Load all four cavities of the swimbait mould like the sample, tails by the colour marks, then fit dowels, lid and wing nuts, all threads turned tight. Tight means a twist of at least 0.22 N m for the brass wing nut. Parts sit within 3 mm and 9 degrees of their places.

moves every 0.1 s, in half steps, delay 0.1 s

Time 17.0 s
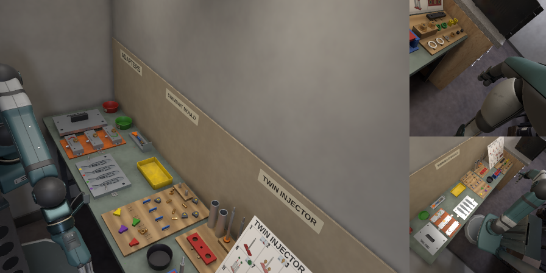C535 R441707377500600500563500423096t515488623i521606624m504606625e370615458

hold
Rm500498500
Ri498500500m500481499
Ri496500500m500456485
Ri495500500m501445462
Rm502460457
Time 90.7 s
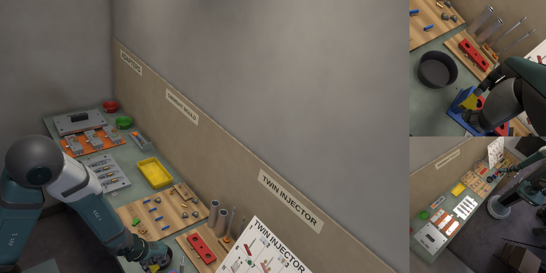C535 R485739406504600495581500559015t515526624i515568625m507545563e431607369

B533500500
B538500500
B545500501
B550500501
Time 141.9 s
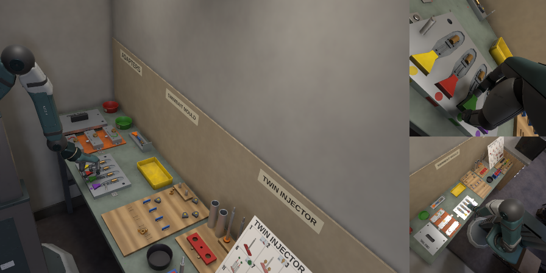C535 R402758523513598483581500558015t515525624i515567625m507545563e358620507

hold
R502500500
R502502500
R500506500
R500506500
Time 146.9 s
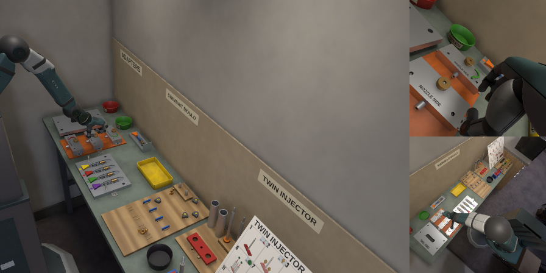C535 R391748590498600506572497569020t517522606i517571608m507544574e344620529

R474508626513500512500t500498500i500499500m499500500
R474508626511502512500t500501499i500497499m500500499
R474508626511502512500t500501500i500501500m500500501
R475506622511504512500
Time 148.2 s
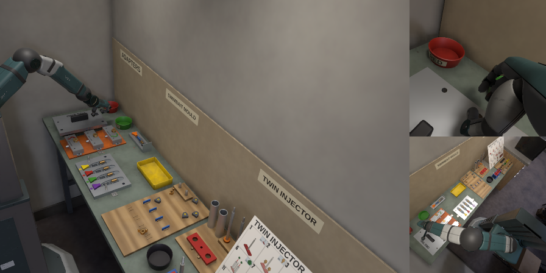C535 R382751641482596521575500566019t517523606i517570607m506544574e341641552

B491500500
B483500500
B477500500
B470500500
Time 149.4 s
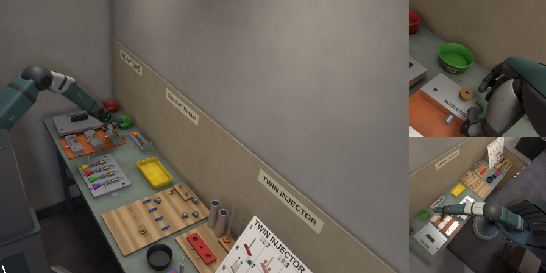C535 R407751604482596521575500566019t517523606i517570607m506544574e365641518

B429500501
B427500501
B426500502
B425500502
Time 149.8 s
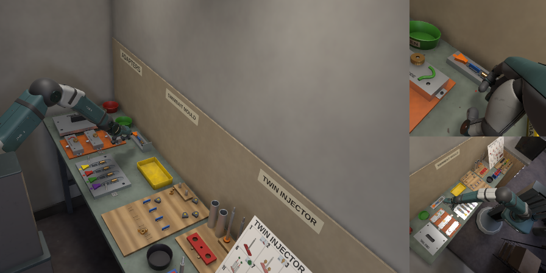C535 R424751580482596521575500566019t517523606i517570607m506544574e382641494

B425500501
B425500501
B427500501
B429500501
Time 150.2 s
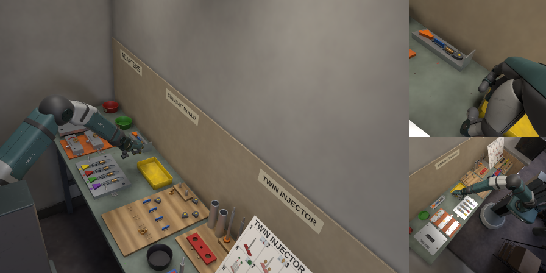C535 R442751554481596521575500567019t517523606i517570607m506544574e400641468

B430500501
B433500501
B437500501
B441500501
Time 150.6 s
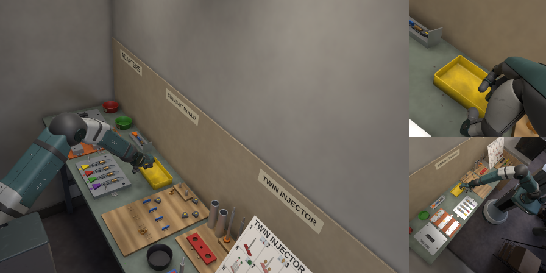C535 R458751530481596521574500567019t517523606i517570607m506544574e417641444

B446500501
B451500501
B457500501
B463500501
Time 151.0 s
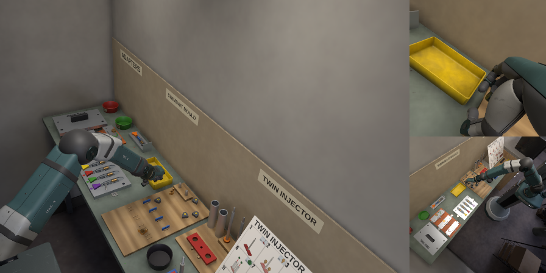C535 R471751513481596521574500567019t517523606i517570607m506544574e430641425

B468500501
B474500500
B481500500
B488500500
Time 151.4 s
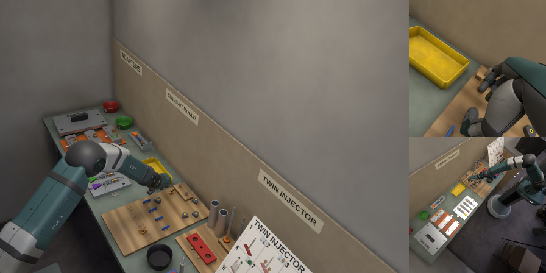C535 R478751502481596521574500567019t517523606i517570607m506544574e439641413

hold
hold
hold
hold
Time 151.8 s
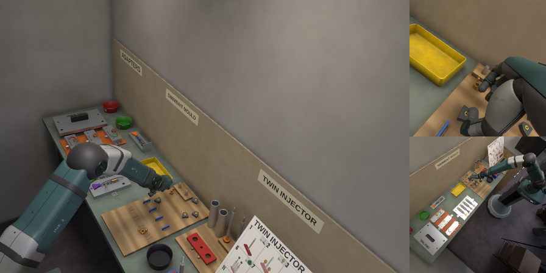C535 R479751501481596520574500567019t517523606i517570607m506544574e440641411

hold
R500518498500498498500
R498536498498496498500
R498548498498496498500
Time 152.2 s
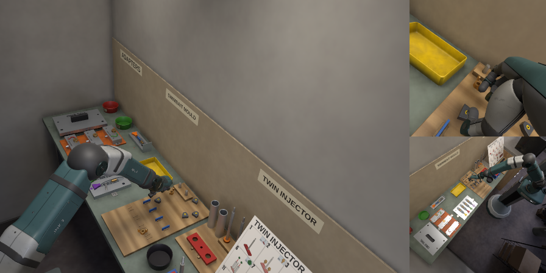C535 R479755501482596519573500568019t517523606i517570607m506544574e440643413

R500548498498496498500
R500542498
R500530500
R500516500
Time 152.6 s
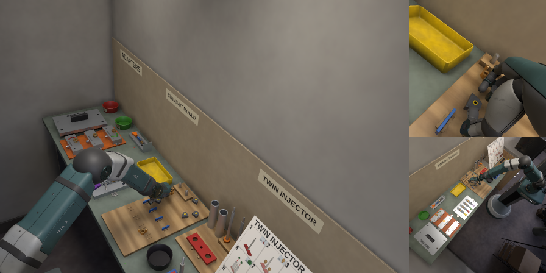C535 R479763500482597518572500569019t517523606i517570607m506544574e442647415

hold
hold
Rt500505500i500496501
hold
Rt501504500i501495500
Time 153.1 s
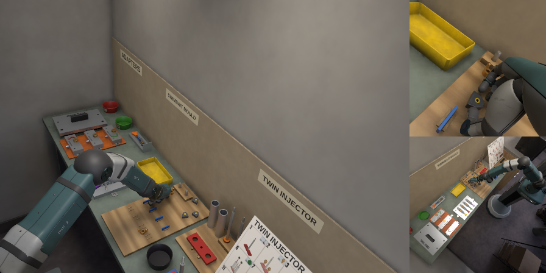C535 R479764500482597518572500569018t517524606i517570607m506544574e442649415

Rt501502500i501495500
Ri501495500
Rt500502500i500495500
Rt500499499i500499499
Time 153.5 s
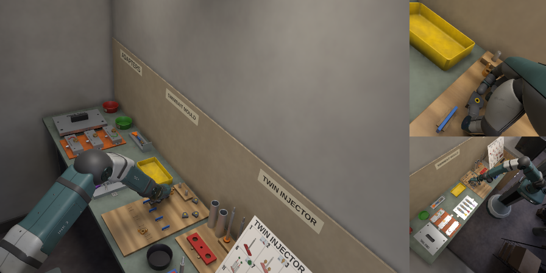C535 R479764500482597518572500569011t518528607i518563608m506544574e442649415

Rt500502499i500497498m500500498
Rt500504498i501496497m500500497
Rm500500497
Rt500505498i501494498m500500497
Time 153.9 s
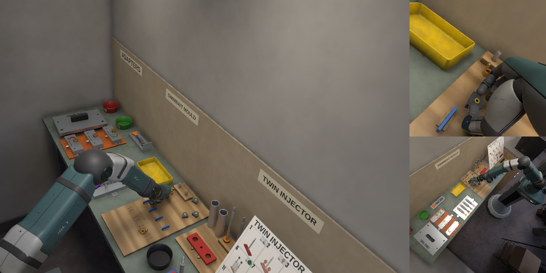C535 R479764500482597518572500569010t518529606i518564608m506544572e442649415

Rm500500497
Rm500500497
R500502500
Ri501493497m500500497
R500502500500498498500
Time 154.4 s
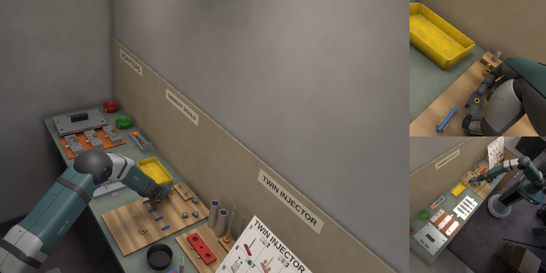C535 R479764500482597518572500569010t518529607i518563608m506544568e442649415

R500502502495490495500m500500497
R498502502490482490500
R498502502486474484500m500501497
R497502503484468481500
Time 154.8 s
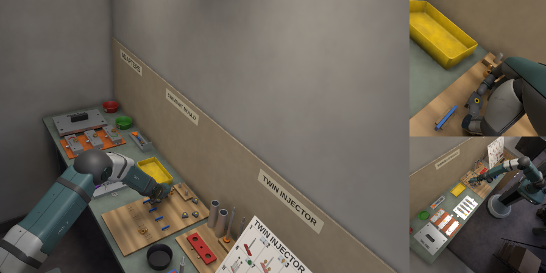C535 R479764500486598512566500576010t518529607i518564608m506544565e442649416

R496502501483460477500
R494502501484456473500
R494502501485454470500
R494504499487454468500
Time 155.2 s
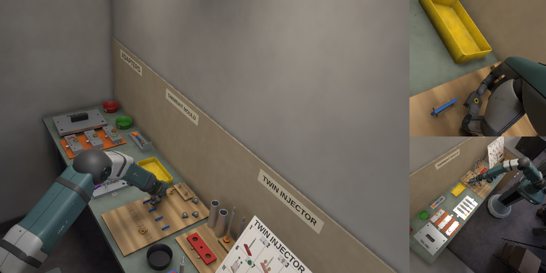C535 R479763500500600500545500589010t518529606i518564608m506545563e441649416

R496504499491456467500
R495504497493458469500
R495504497496462470500
R495506497496468472500
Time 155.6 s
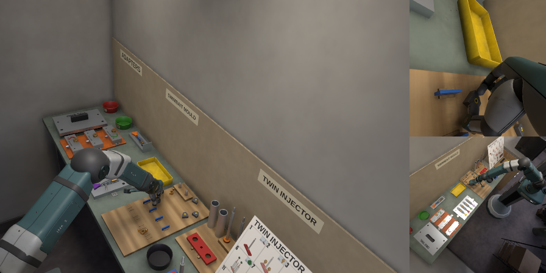C535 R479763500523597497515499599010t518529606i518564608m506545563e439649417

R495506497497474476500
R495506497498480482500
R497506497499488488500
hold
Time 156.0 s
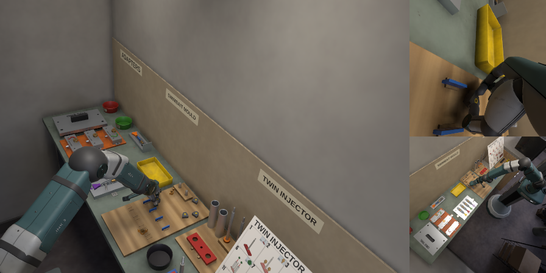C535 R479763500540592503494500600010t518529606i518564608m506545563e438648417

hold
Rt499503499i501495498
Rt500501499i501498499
Rt500499500i500501500
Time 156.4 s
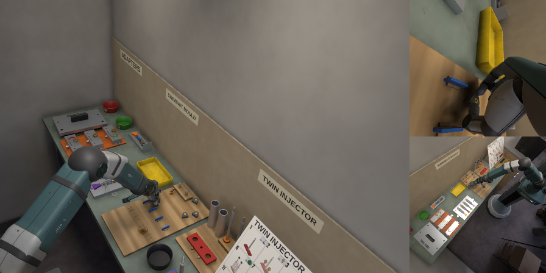C535 R479763500541591503493500600010t518529606i518564608m506545563e438648417

Rt500496501i500503500
R500504498t499494500i499505500
Rt499493501i499506500m500499505
Rt499497500m500499506
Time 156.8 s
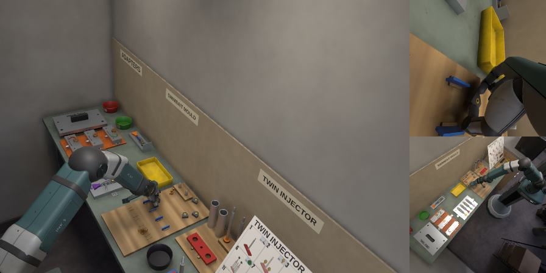C535 R479764500541591503493500600015t517526607i517567608m506545563e438648417

Ri500502500m500500506
R500498500m500500506
R500490500i500499500m500500505
R500480498500502502500t500501499i500499499m500500504
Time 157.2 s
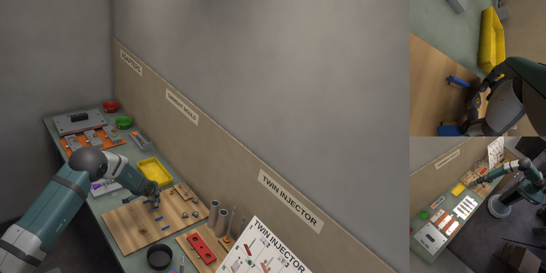C535 R479763500541591503493500600020t516523607i517571608m506544571e438648417

R506476489504514511500t501503499i501497499m500500501
R511476475509530523500t501500500i500499500m500500501
R516478460513548534500t500502500i500498500
R523482444517560543500t500500501i500501500
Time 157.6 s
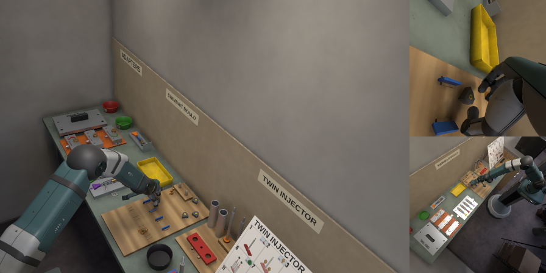C535 R479759497534594502504497600017t517524606i517569607m506544574e438644414

R538486430522568544500
R554488419521572542500i500501500
R569490412521568539500
R576490408519564533500
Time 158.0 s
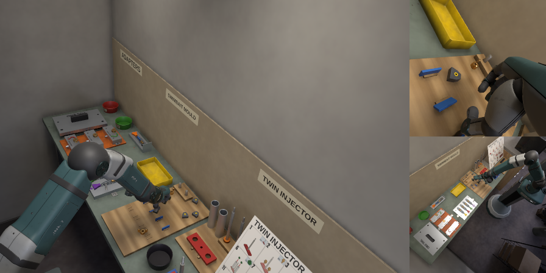C535 R487756482502600509557492582017t517524607i517570607m506544574e445636405

R577490410518560529500
R574492415516556525500
R561494430514546519500
R546496447511534514500
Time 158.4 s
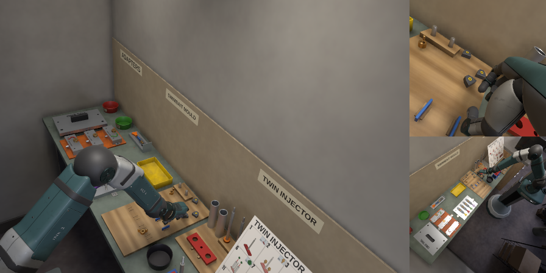C535 R500754466490597522584496553017t517524607i517570607m506544574e450633398

R526498470506518507500
hold
hold
R502500500500500500500
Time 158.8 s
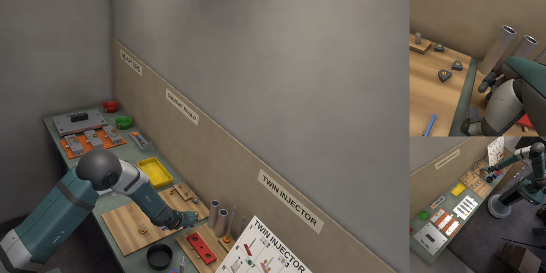C535 R505754459488595529592500539017t517524607i517570607m506544574e452632394

hold
hold
hold
B504500500
B512500501
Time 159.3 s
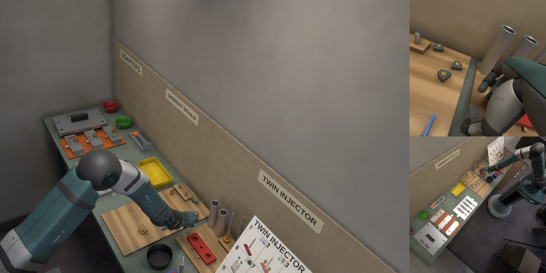C535 R506754459488595529592500539017t517524607i517570607m506544574e453632394

B522500501
B532500501
B540500500
B547500500
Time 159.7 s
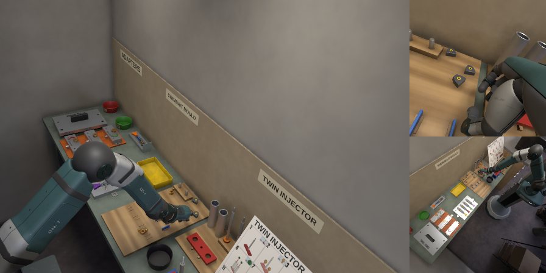C535 R499753468488595529592500539017t517524607i517570607m506544574e448632401

B553500500
B560500501
B564500501
B568500501
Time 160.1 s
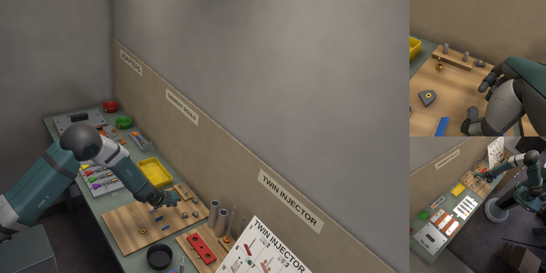C535 R485754487488595529592500539017t517524607i517570607m506544574e435632419

B571500501
B572500501
B571500501
B571500501
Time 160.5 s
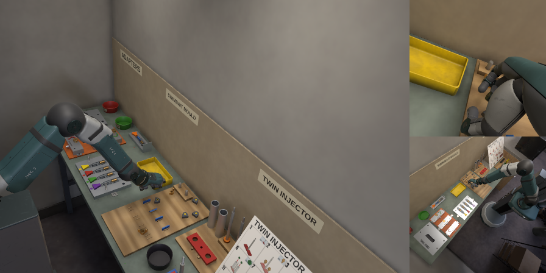C535 R465754514488595529592500539017t517524607i517570607m506544574e413632449

B568500501
B565500500
B560500500
B555500500
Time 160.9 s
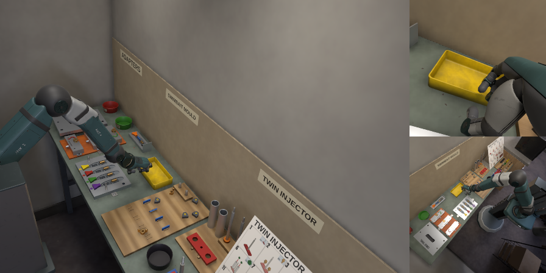C535 R449754537488595529592500540017t517524607i517570607m506544574e396632471

B548500501
B540500501
B532500501
B523500500
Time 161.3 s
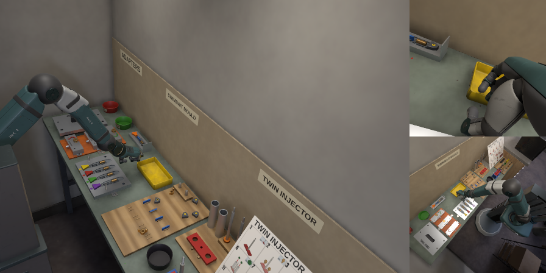C535 R439754550488595529592500540017t517524607i517570607m506544574e387632483

B514500500
hold
hold
R503500495 B500500500
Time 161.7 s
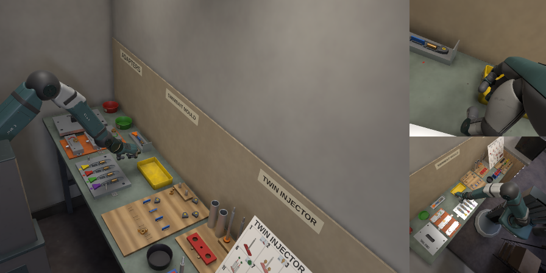C535 R436754554488595529592500540017t517524607i517570607m506544574e383632489

R517500476500506500500
R533500452500512500500
R550498428500516500500
R561500411500520500500
